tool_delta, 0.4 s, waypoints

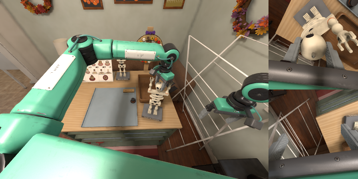R 379 402 188, 0 100 0, -98 0 19, 110. L 157 395 397, -1 100 1, -43 -1 90, 48. Base. Head 11 47. Camera 747, 0 73 68, 100 0 0

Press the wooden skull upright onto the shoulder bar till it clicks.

R500500500500500500500 L500500512500500500490 B500500500 E500500
